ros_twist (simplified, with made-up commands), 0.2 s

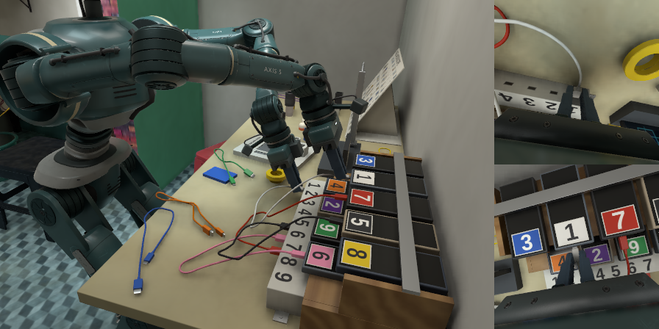R 638 -44 139, 42 -1 -91, -1 -100 1, 11. L 533 38 41, 41 0 -91, 0 100 0, 15. Base. Camera 661 -769 503, -28 85 -45, 95 31 1

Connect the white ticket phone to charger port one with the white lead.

right_twist: {linear: {x: 0.027, y: -0.001, z: 0.003}, angular: {x: 0.00, y: 0.00, z: 0.00}}
right_gripper: {position: 0.000}
left_twist: {linear: {x: 0.032, y: 0.000, z: 0.001}, angular: {x: 0.00, y: 0.00, z: 0.00}}
left_gripper: {position: 0.000}
cmd_vel: {linear: {x: -0.002, y: 0.001}, angular: {z: 0.00}}
